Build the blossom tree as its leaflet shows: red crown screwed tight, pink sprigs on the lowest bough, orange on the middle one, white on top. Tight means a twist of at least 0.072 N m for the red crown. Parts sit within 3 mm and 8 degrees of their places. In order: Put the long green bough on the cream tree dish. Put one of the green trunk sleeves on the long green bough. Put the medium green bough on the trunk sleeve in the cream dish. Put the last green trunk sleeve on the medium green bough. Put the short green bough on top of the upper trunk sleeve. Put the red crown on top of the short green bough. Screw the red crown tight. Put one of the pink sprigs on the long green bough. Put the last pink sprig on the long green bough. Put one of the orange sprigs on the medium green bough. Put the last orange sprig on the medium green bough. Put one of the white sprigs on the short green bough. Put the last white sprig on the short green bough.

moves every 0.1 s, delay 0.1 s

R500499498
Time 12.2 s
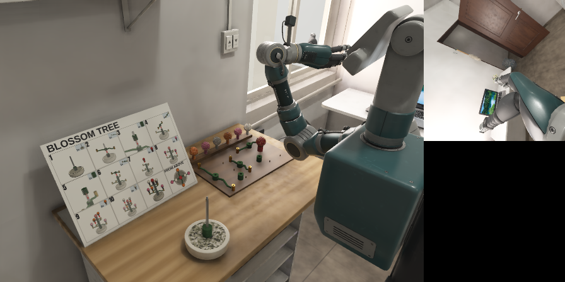C530 R594560514558488580581522445096t515488623i521606624m504606625r487607622l472604602e577636484

Rm500498500
Ri498500500m500481499r500489501l500498501
Ri496500500m500456485r500458494l502476507
Ri495500500m502446462r502437467l506446496
Rm502460457r503451448l507440468
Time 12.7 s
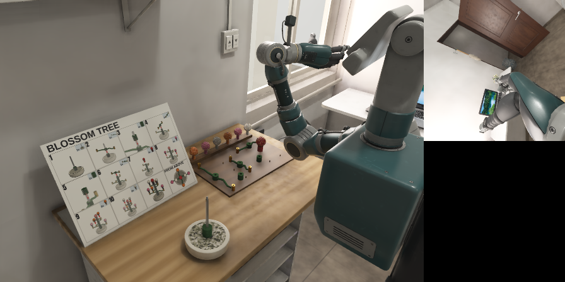C530 R594560514558488580581522445085t515488623i518605624m504571616r487575619l473588608e577636484

Ri498500500m502484470l505463455
Rl501490466
Rm500499494l500500486
Rm500500496r500500498l500502495
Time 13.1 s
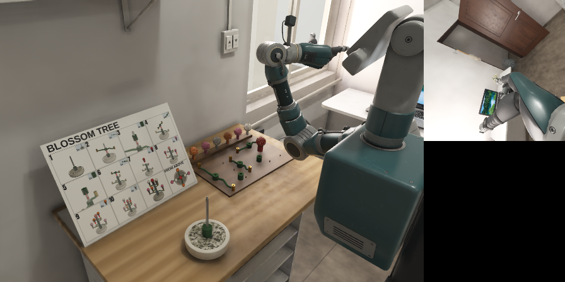C530 R594560514558488580581522445072t515488623i515605624m506544578r490540571l479538564e577636484

R500498498m500500497r500501496l500501497
R500494498e501495500
R500488498r500500498e501489500
R500482498r500500499e501483500
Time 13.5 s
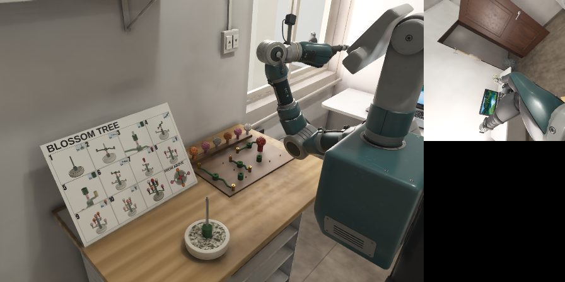C530 R594559514558488580581522445072t515488623i515606624m506544575r490540567l478539560e577635485

R500477498e500479500
R500472498e499474501
R500472498e499474501
R500475498e500476501
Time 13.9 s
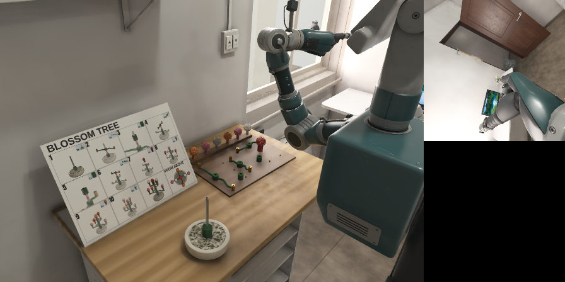C530 R594549514558488580581522445072t515488623i515606624m506544574r490540566l478539560e577626485

R500477499e500479500
R500479499e501480500
R500479498e501480500
R500479497e501480500
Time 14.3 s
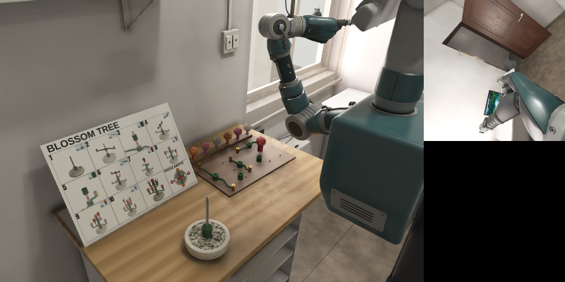C530 R594540514558488580581522445072t515488623i515606624m506544574r490540566l478539560e576617485

R500478498e500479500
R500479498e501480500
R500478498e501479500
R500478498e501479500
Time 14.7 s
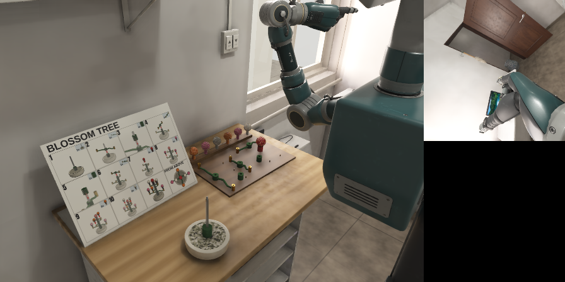C530 R594531514558488580581522445072t515488623i515606624m506544574r490540566l478539560e576608485

R500477498e500479500
R500479498e500480500
R500480498e501481500
R500480498e501481500
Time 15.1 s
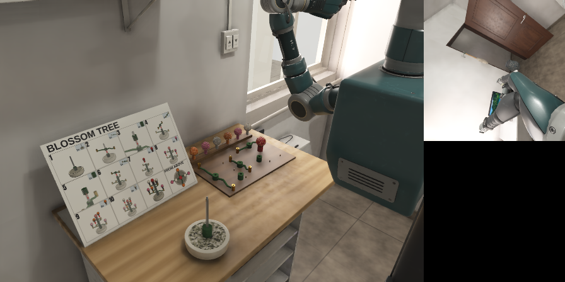C530 R594522514558488580581522445072t515488623i515606624m506544574r490540566l478539560e576599485

R500479498e501480500
R500479498e501480500
R500481498e502482499
R500486497e503486498
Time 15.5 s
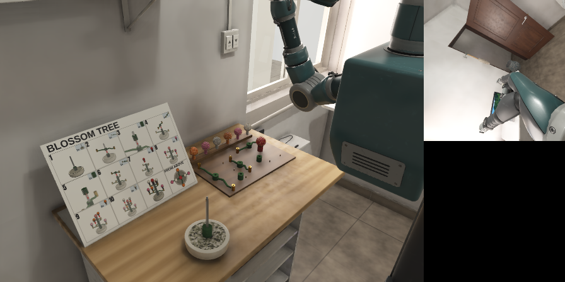C530 R594514514558488580581522445072t515488623i515606624m506544574r490540566l478539560e576591485

R500492497e503492498
R500497498
hold
hold
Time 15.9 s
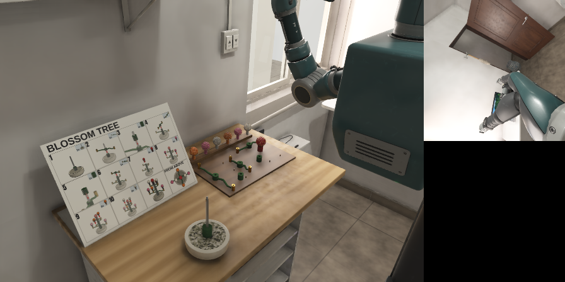C530 R594512514558488581581522445072t515488623i515606624m506544574r490540566l478539560e577587484

hold
hold
R496504493498496499500t500505501i500495501e492509490
R491510489495491497500t500511502i500490502e484518479
R484521484492487496500t500512501i500488501e485527472
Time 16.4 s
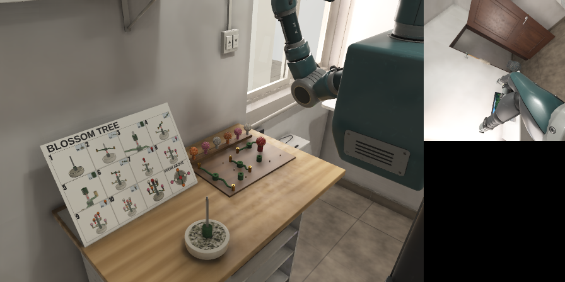C530 R594512514557489582582521446070t515489623i515604624m506544574r490540566l478539560e576588483

R479530482490485495500t500512500i500487500e493530471
R473541482489484495500t500510500i500489500
R470548484489484495500t500511500i500488500
R466554485490485496500t500512500i500488500e504540455
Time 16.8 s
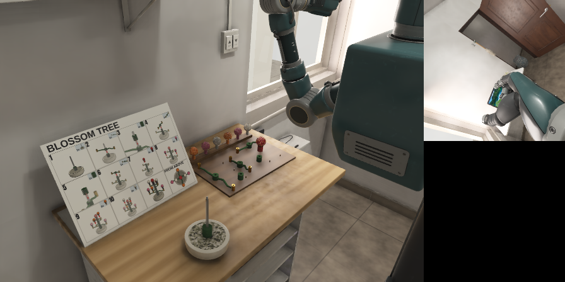C530 R585524508538497592592509462046t515505625i515587625m506544574r490540566l478539560e572600471

R464556486491485496500t500510500i500488500e504539446
R464557487491485496500t500509500i500495500e511534452
R465556489490485496500t500499500i500499500e519527464
R467555491489485495500t501508499i501489498m500500499r500500499l501500499e522522470
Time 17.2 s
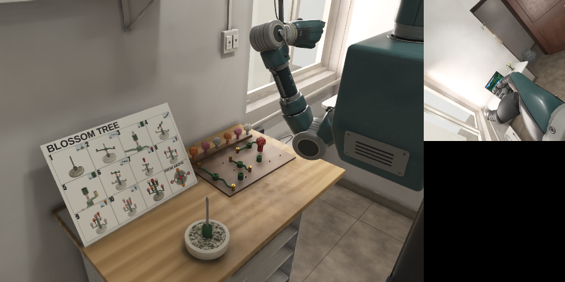C530 R570548503518508598598499482026t515517625i516574626m506544574r490540566l478539560e575616451

R467555491489484495500t500501500i500498500m501500500r499500500l501500500e521519469
R467554490489483495500t500505499i500496499m501500500r500500499e523516477
R467553490488482495500t499501500i499504501m500500501r500500501e522514481
R468553491488482495500m499500500r501500500e521512480
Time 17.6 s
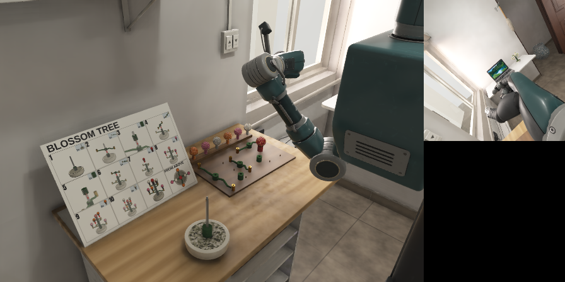C530 R556571499497523597599491505020t516521624i516570625m507544574r490540566l479539560e585624440

R468554491488482495500r500500501e519510478
R468554490489482495500r499500500e519508480
R469554490488482494500e518507483
R470555489488482494500e517506485
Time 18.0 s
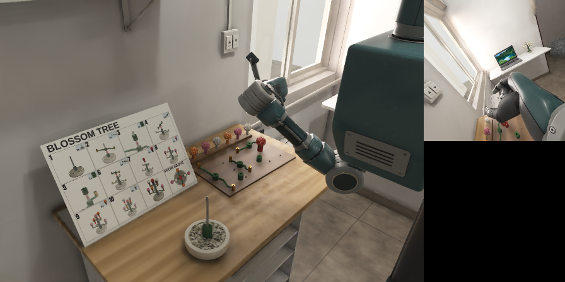C530 R542594496476539589594487532020t515522624i515572626m506544574r490540567l479539560e593628431

R471555489488482495500e517504491
R471555488489483495500r501500500e516503498
R472555488489483495500e514502500
R472556488488482495500e512502498
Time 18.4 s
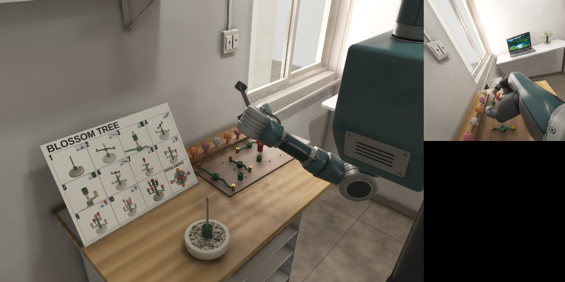C530 R529617491459555573582487555021t515522624i515572626m506544574r490540566l479539560e600630428

R473556487488482495500e510501501
R473555486489482495500e510498519
R474554487489482495500e508497526
R478547490490484495500e504495528
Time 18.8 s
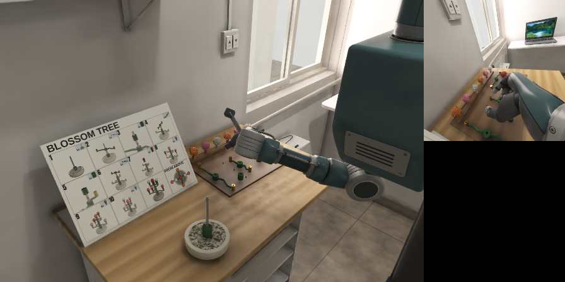C530 R517641485448568552565492575021t515522624i515572626m506544574r490540567l479539560e604631430

R481539491491487496500e500496521
R486527494494491497500e498497513
R491518495496494498500
R496508497498496499500
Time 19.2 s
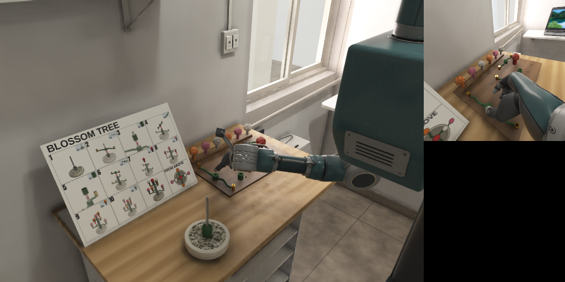C530 R509659481445576533550499586021t515522624i515572626m506544574r490540567l479539560e604629438

R498503498
hold
hold
hold
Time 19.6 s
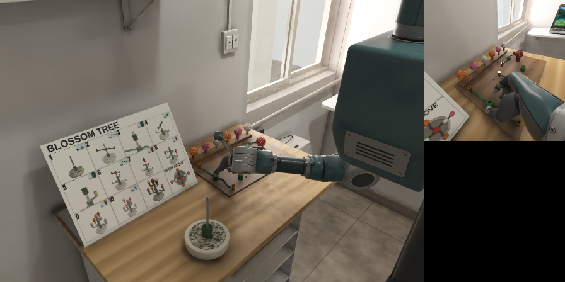C530 R508661480444578530547500588021t515522624i515572626m506544574r490540567l479539560e604629438

hold
R500499498
hold
R500499498
R500499498
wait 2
R498505501500499500500
R496510504500498500500
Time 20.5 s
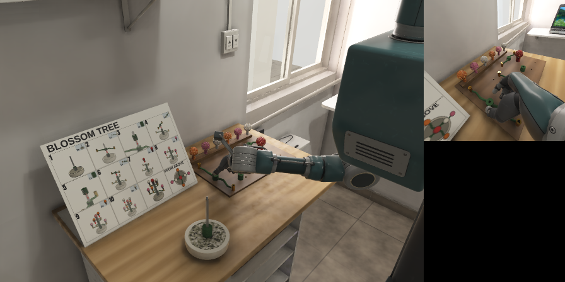C530 R508661480444578530547500588021t515522624i515572626m506544574r490540567l479539560e604629438

R495514505500497500500
R496516504500497500500
R498515502
R499512500
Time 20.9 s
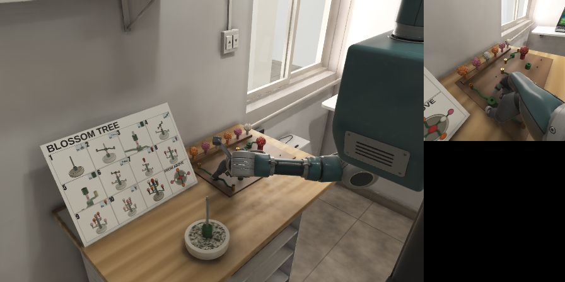C530 R506667482443578527544500590021t515522624i515572626m506544574r490540567l479539560e604629439

R499507498
R500503498
hold
hold
Rt500503500i500496500
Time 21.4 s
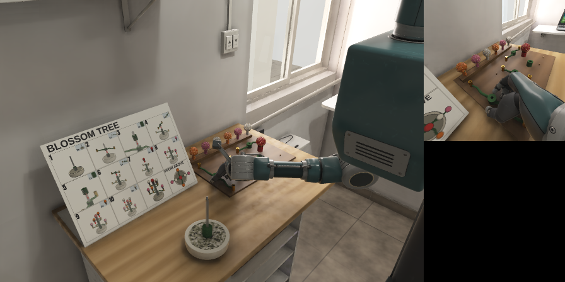C530 R506670482443578527544500590021t515522624i515572626m506544574r490540567l479539560e604629438

R500500499t500508500i500491500
Rt500502500i500497500
R500500499t500506499i500493498m500500498r500500498l500500498
Rt500503500i500495500m500500501r499500500l500500499
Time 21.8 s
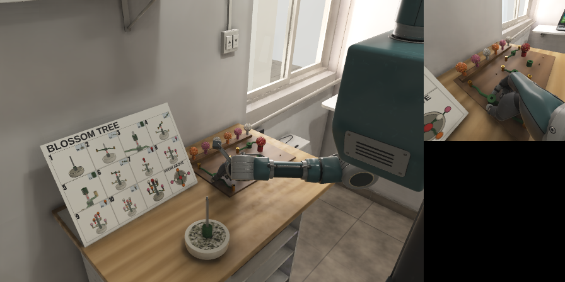C530 R506670482443578527544500590013t515527624i515566626m506544574r490540566l479539560e604629438

R500500499m500500501
Rt500501500i500500499m500500501
Rt501505499i501496498m500500498r500500498l500500499
Rt501506498i501495498m500500497r500500497l501500497
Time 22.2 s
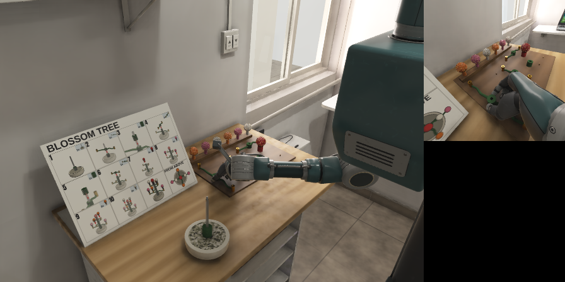C530 R506670482443578527544500590010t515528624i515564625m506544574r490540566l479539559e604629438

Rt500507498i500494498m500500497
R500498499i500494499m500500497r500500497l501501497
R500491499m500500497r500500497
R500482498m500500497l500500498e500499505
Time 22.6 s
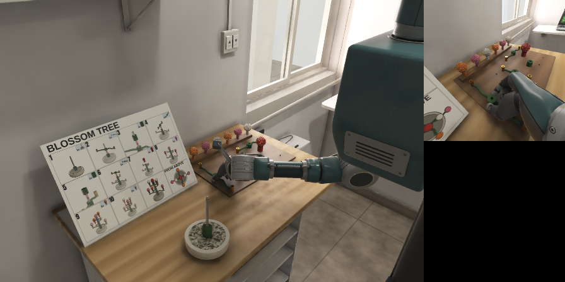C530 R506670482443578527544500590009t515530624i515563625m506544570r490540562l479540555e603629438

R499473491500496500500m500500497r500500497l500500498e504498506
R498468483500491500500e509499506
R497468474500486500500i501493498m500500497r500501498l500501498e513499505
R497471470501483500500e514499507
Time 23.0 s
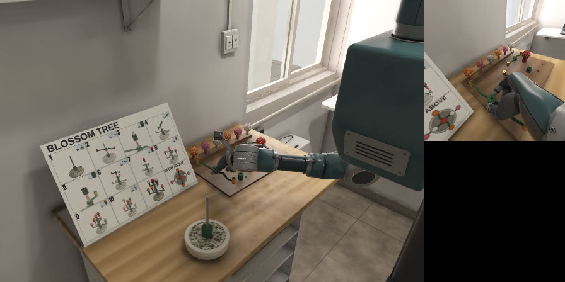C530 R505659477441578522536501593009t515530624i515563625m506544567r490540559l479540553e605628440

R496473469501481500500e514498509
R496475469500480500500i501494498m500501499r500501499e513498510
R495475467500480500500e510497510
R495475464500480500500e506497510
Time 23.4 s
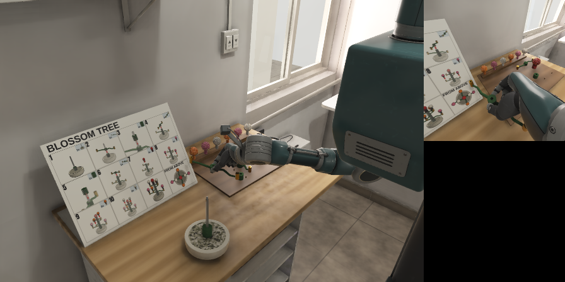C530 R504648464437578506510500599009t515530624i515563625m506544565r490541558l478541552e611628443

R494473460500480500500e502497509
R493473457500480500500e497497507
R492473454500480500500e493497505
R492473453500481500500e489498504
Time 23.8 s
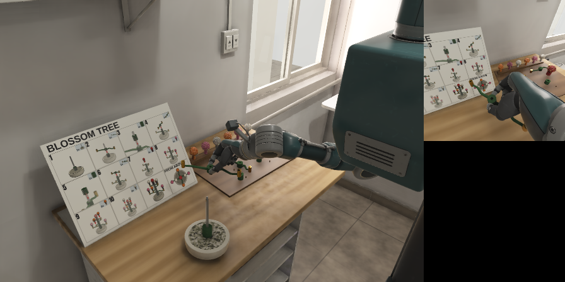C530 R501637447438578489482500598009t515530624i515563625m506545565r490541558l478541552e612627447

R493474453500481500500e488498504
R495477455500480500500e488498505
R498481459500480500500e491497507
R501486463500481500500e494497508
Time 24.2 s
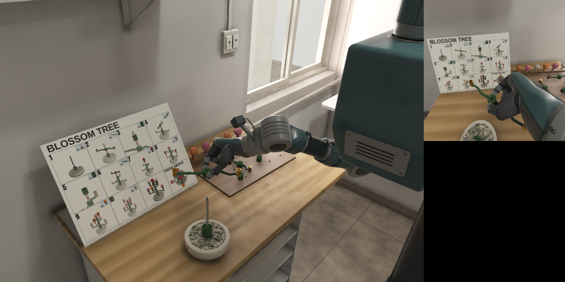C530 R499627428443578473456500590009t515530624i515563625m506545565r490541558l478541552e607626448

R502490471500484500500
R503495479500487500500
R502498489500492500500
R501499495
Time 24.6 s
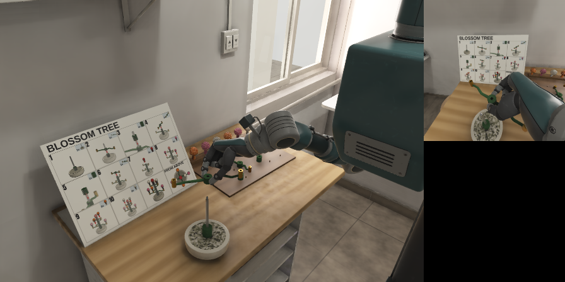C530 R501624418450578462439500579009t515530624i515563625m506545565r490541558l478541552e605625451

hold
hold
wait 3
R500501498
hold
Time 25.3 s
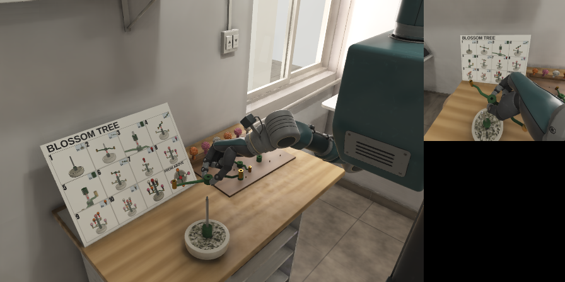C530 R501624417451578461438500578009t515530624i515563625m506545565r490541558l478541552e605625451

hold
hold
R500501494500499500500
R500503489499497500500
R500505483499495500500
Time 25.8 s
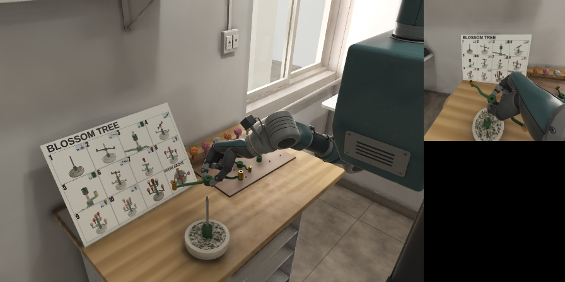C530 R501624416451578460437500577009t515530624i515563625m506545565r490541558l478541552e605625451

R500506481500494500500
R500505483500494500500
R500504487500496500500
R499505493500498500500
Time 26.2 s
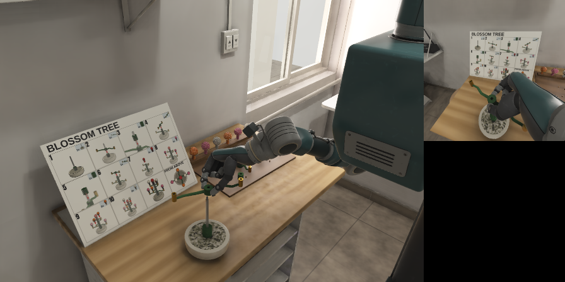C530 R501626409454577456431501572009t515530624i515563625m506545565r490541558l478541552e605625450

R498506497
R498507499
R499507499
R500507499
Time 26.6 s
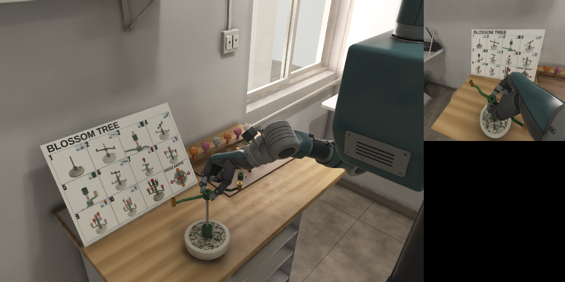C530 R500629409455577455430501572009t515530624i515563625m506545565r490541558l478541552e606625449

R500507499e502499503
R500505498
hold
hold
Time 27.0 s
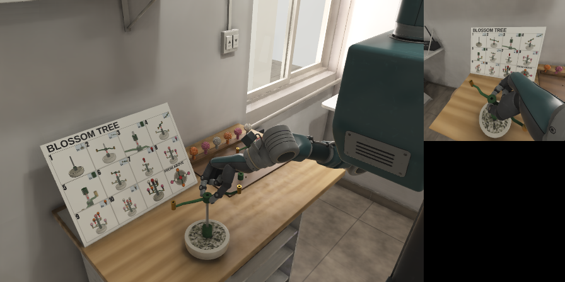C530 R500631409455577455430501572009t515530624i515563625m506545565r490541558l478541552e607625450

hold
R500506499
R500514499
R500524499
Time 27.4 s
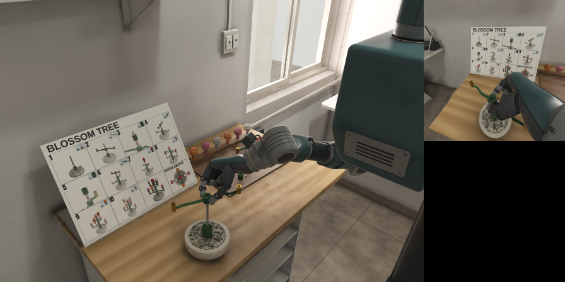C530 R500633409455577455430501572009t515530624i515563625m506545565r490541558l478541552e607625450

R500530498
R500534499e512501498
R501535499e510501498
R501530499
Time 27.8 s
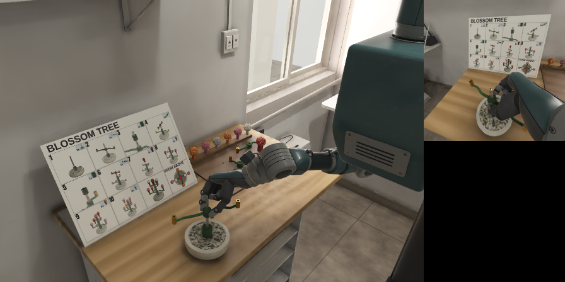C530 R500645409455577455430501572009t515530624i515563625m506545565r490541558l478541552e611626448

R500524499
R500517499
R500511499
hold
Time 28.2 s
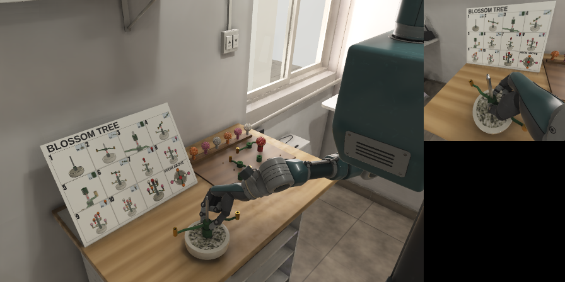C530 R500654408455577455430501572009t515530624i515563625m506545565r490541558l478541552e614627447

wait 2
Rt500504499i501495499r500501500
Rt500501500i500498500
Rt500499500i500501500r500499500
Rt500499500i500501500r500499500
R500501498500499500500t500498500i500502500
Rt500498500i500503500
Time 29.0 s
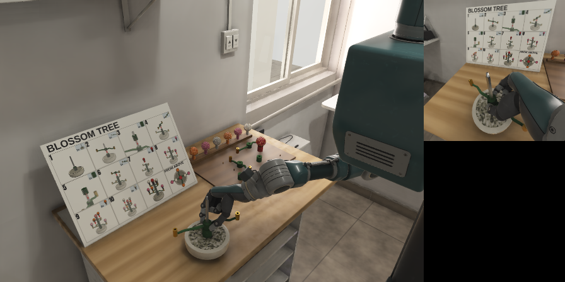C530 R500655409455577455430501572012t515528624i516564625m506545565r490541558l478541552e614627446

R500500499t500495500i500505500m500500502r500500501l500500501
Rt500495500i500505500m500499505r500500502
Rm500500506r500501504l501499505
R500498499m500500506r500500504
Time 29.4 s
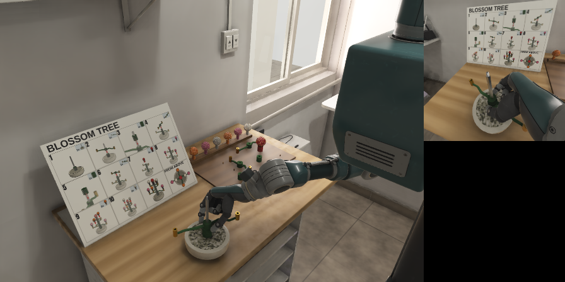C530 R500655408455577455430501571019t515523624i516570625m506544568r490541559l478541553e614627447

R501491500m500500502r500500504l500500503
R504483503500501500500m500500502l500500502
R512479513500502500500m500500502r500500502l500500502e509494513
R520481524500504500500e520491518
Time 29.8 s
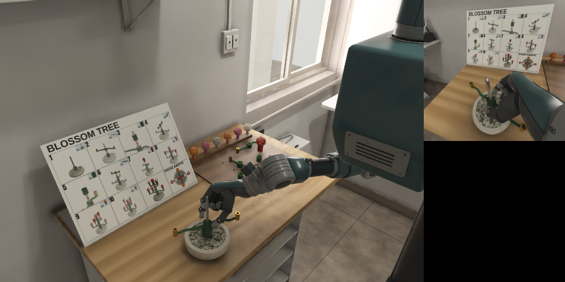C530 R501650410455577455430501572020t515522624i516571625m506544572r490541564l479540558e615626447

R522491534500509501500r500499501e528492513
R521503538500513502500m500499501r500499501l500499501e531495503
R520511543499516502500e532495500
R520512548499517502500e532492501
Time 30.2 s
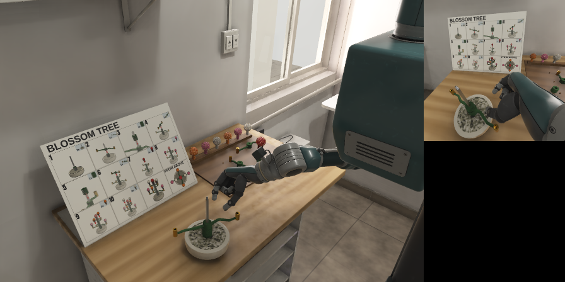C530 R510648424448576462441500580020t515522624i516571625m506544574r490540565l478539559e624624452

R520513552500515502500e530490504
R520513553500514502500e528489506
R521514553500514502500e525489505
R521514552499514502500e522490502
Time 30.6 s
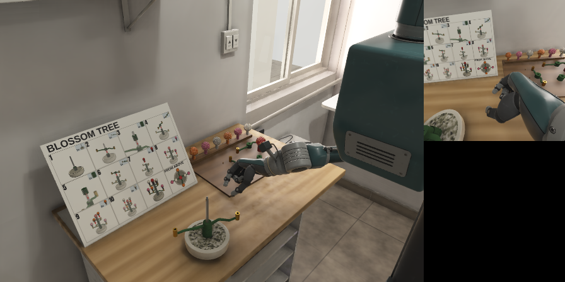C530 R517653447439574473459500591020t515522624i516571625m506543574r490540566l478539560e636620454

R521514551499515502500e519492499
R521513550500516502500e516495497
R521513546500516502500e512497496
R519512541500515502500e509499495
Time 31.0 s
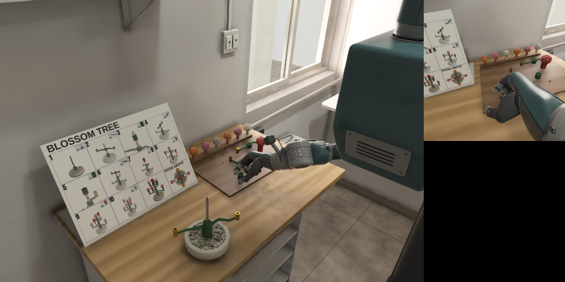C530 R525659468432572486479500598020t515522624i516571625m506543574r490540566l478539560e644616454

R515509530500512502500
R509505519500508501500
R504502509500504500500
R501501503500502500500
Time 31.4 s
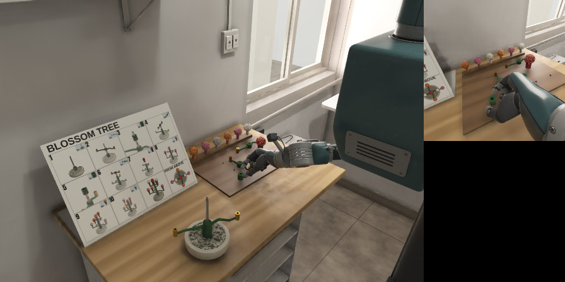C530 R531662481429571495493500600020t515522624i516571625m506543574r490540566l478539560e647616452

hold
hold
hold
R497502501
R494506503
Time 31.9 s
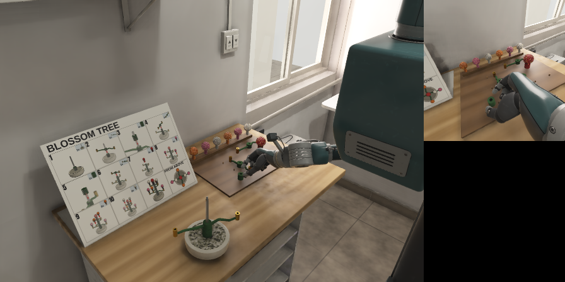C530 R531663481429571496494500600020t515522624i516571625m506543574r490540566l478539560e647617452

R494510503
R496513502
R498512500
R499510499
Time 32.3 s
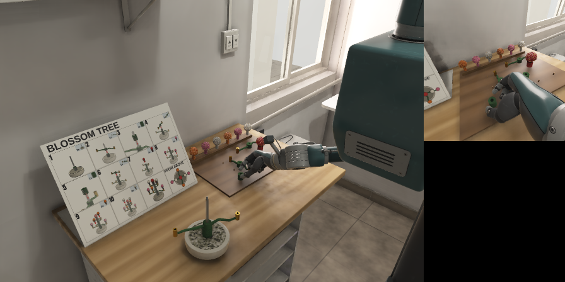C530 R529667483429571496494500600020t515522624i516571625m506543574r490540566l478539560e644618451

R500506499
hold
hold
hold
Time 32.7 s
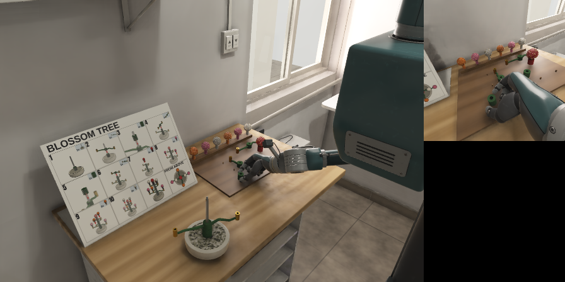C530 R528669483429571496494500600020t515522624i516571625m506543574r490540566l478539560e643619450

R500500498t500505500i500496500
R500501498t500510500i500490500
R500501498500501500500t500502500i500498500m500500499
Rt500505499i500495499m500500497r500500498l501501498
Rt500502500i500497500m500501500r500500501l501500500
